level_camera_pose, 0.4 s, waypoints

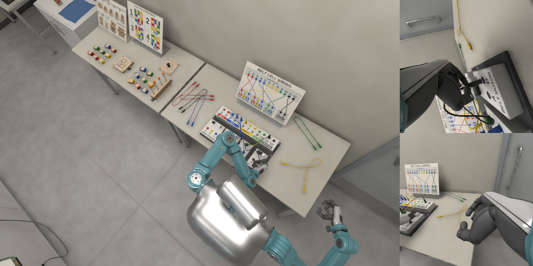R 459 1325 125, -51 71 49, 69 -1 72, 9, tips 18 30 106, 18 64 108, 7 43 74. L 194 1487 432, -9 53 84, -99 0 -10, 0, tips 17 -37 106, 19 -54 108, 6 -43 72. Base. Camera 2387, -12 91 39, 99 13 0
R615831281449571549569499572009t500500500i500500500m500500500 L548872358491553584401500490000t500500500i500500500m500500500 B500500500

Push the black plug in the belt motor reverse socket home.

L548873358491553584401500490000t502490495i502510494m500500495
